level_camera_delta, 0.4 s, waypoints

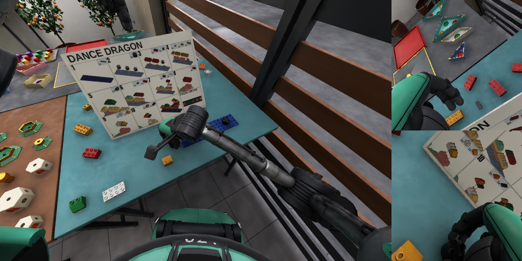R -91 418 240, 0 100 0, -68 0 73, 26, tips 15 24 124, 24 65 125, 6 66 125, -10 40 66, -21 40 59. L -213 141 500, 9 98 -16, 42 -18 -89, 40, tips 15 -19 124, 24 -73 125, 7 -74 126, -10 -40 65, -21 -39 59. Base. Head 3 44. Camera 1226, -1 82 57, 100 1 0

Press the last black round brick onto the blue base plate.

R535430519500506500483t502519495i498490497m499492497r500500495l501501496 L500500500500500500501t500500500i500501500m500500500r500500500l500500500 B500500500
